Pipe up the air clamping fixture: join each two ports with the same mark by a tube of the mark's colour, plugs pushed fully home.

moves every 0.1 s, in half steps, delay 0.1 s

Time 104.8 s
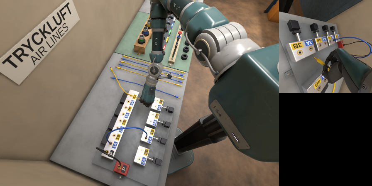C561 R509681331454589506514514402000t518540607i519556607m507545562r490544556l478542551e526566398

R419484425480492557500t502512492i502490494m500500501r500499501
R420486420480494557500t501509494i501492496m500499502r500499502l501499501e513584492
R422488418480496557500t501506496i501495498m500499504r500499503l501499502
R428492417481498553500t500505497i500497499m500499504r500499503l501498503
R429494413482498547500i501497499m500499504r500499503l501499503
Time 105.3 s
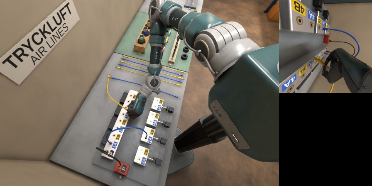C561 R487677311418556490515504401000t518540607i519556607m507544565r490542558l479541553e528585397

R435496412487500536500t501506496i501496498m500500503
R444498415489500526500t500505497i500497499r500499502l500500502
R455502426494500513500i500497499m500500502
R467504438497500505500r500500502
R479504452
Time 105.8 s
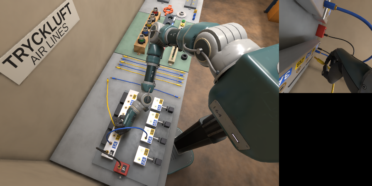C561 R472675292407533485515498401000t518540607i519556607m507544569r490541562l479540556e530609387

R487504465m500500501l500500501
R493504479
R498502486
hold
hold
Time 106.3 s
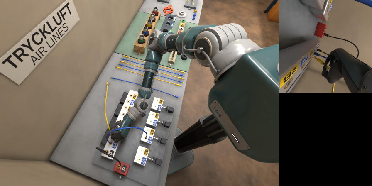C561 R468677284407533485515498401000t518540607i519556607m507543570r490541563l478540557e529615381

Rl501500499
hold
Rr499500499
hold
hold
R504500499
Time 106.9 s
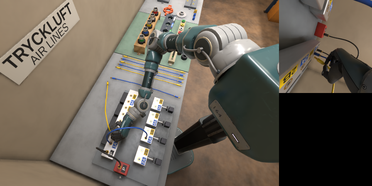C561 R468677284407533485515498401000t518540607i519556607m507543570r490541562l479540556e529615381

hold
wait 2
R502498498510500503500
R502496498521500503500
R502496498527500504500
R502498498527500502500
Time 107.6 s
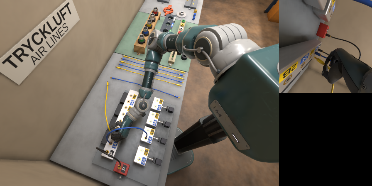C561 R468676284406533488515507401000t518540607i519556607m507543570r490541562l479540556e528615381

R502498498518500501500
hold
hold
hold
hold
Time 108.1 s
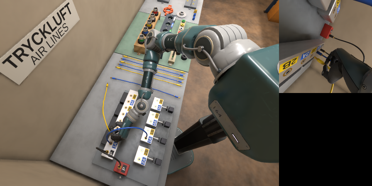C561 R468676284406533491515517403000t518540607i519556607m507543570r490541562l479540556e526614381

R502506498
R500512498
R502514498
R502512500
R506508499496500501500
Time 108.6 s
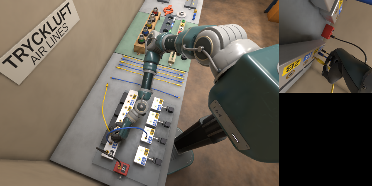C561 R467679284406533491515517403000t518540607i519556607m507543570r490541562l479540556e526615380

R506506499494500499500
R510504501492500499500
R508502501490500499500m500500499
R508502501t501506497i501496498
Rt501507496i501495498r500500499
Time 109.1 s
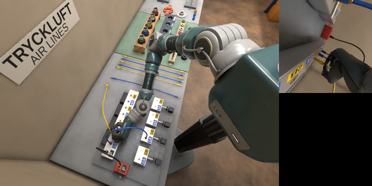C561 R468680284406533490515511402000t518540607i519556607m507543570r490541562l479540556e529617380

hold
Rt501508495i501494497m500500499l500500499
hold
Rt501509494i501493496
Rt501510494
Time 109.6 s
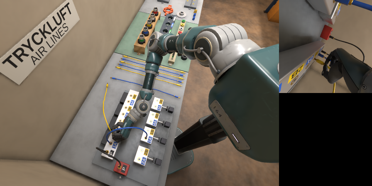C561 R469680284406533489515510402000t518540607i519556607m507543569r490541561l479540555e529617380

Ri502492496
Rt501511494i502491496
Rt501511493i502491495
Rt501512492i501490494
Rt501513492i501489494
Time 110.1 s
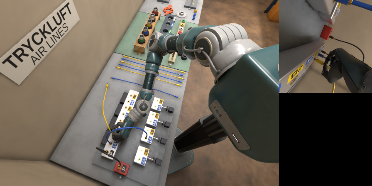C561 R469680284406533489515510402000t518540607i520556607m507543569r490541561l478540555e529617380

R502502498
R502506498t502514491
R504514497i503488493r500500499
R506524501t502515490m500501499
R506530503i503487492
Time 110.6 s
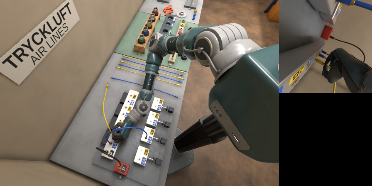C561 R469682284406533489515510402000t518541607i519556607m507543569r490541561l478540555e529617380

R506534503t502516489i503486492
R506536503r500501499l500500499
R506530503t502517488i503485491
hold
Rt503518488m500500499
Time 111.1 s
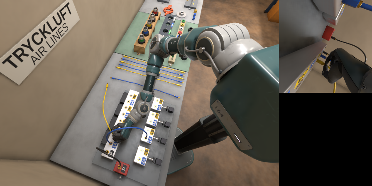C561 R469683284406531489515509402000t518541607i519556607m507544568r490542560l478540554e530619378

Rt503518487i504484490
Rt503519487
hold
R506526503t502513491i502489493m500499502r500500501l501500501
R506522503t501501497i501499498m500498504r500500502l501499503
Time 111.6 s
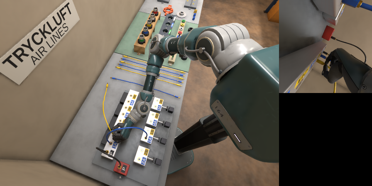C561 R469683284406532489515509402000t518541607i519556607m507544567r490542560l478540554e530619379

R506518503t500492501i499506501m499500506r500501504l500499504
R508512503t499490502i497508502m499501505l500499504
R510504501t499490501i498508503r500500502l500500502
R514498498t499496499i498507502l501500501
R518488497500500502500t500500499i499503500r500499501
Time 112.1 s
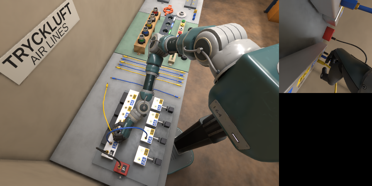C561 R469684285407534489515510402008t518530607i518563608m506544574r490542564l478539559e530618379

R526482500i500499500
R529474508500498498500t500501500i500498500r500499501e497472521
R526464514501494496500
R514450528505488489500r500499501
R500436542508482483500
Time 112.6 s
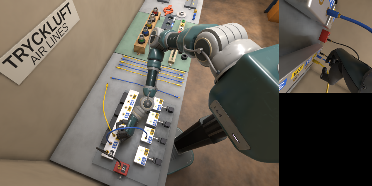C561 R475678286407535487517510402007t518531606i518564608m506544574r490541565l479539559e530613383

R482420559513474476500
R475414566516470473500
R477432554513476478500
R485458534510484484500
R491474519507490491500
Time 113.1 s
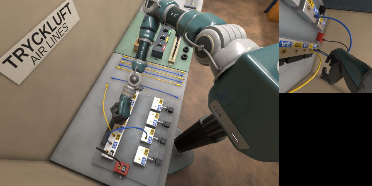C561 R471660301421555473540514410007t518531606i518564608m506544574r490540566l479539559e523581395

R490476518507490493500
R490478518507490491500
R490476518507490491500
R490476518509490491500
R486476528512486488500
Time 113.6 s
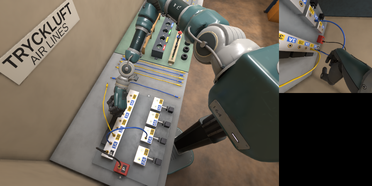C561 R469655307428562470550516415007t518531606i518564608m506544574r490540566l479539559e523571397

R473470554522476481500
R461468580531464473500
R455480597539460472500
R455502597541460474500e470536486
R458526593541462478500e454544476
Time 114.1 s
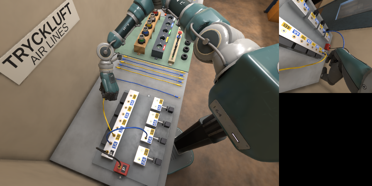C561 R461650326450582471573522436007t518531606i518564608m506544574r490540566l479539559e524567397

R461550584540464482500e447550467
R466578575537468489500
R473600568535472491500
R475610564534474495500
R476614560532474498500
